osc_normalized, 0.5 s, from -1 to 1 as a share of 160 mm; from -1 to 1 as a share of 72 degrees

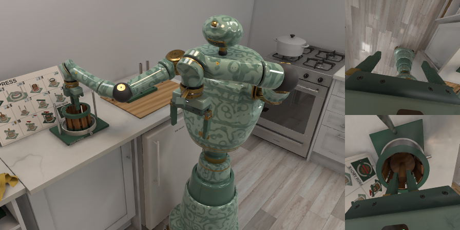R 411 -614 139, 0 0 -100, 10 100 0, 21. L 505 145 379, 0 0 -100, 0 -100 0, 110. Base. Camera 1154 562 894, -68 -51 -52, -61 79 2

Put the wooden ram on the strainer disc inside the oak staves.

[0.002, -0.001, -0.005, 0.000, 0.000, 0.000, 0.20, 0.000, 0.000, 0.000, 0.000, 0.000, 0.000, -1.00, 0.000, 0.000, 0.000]
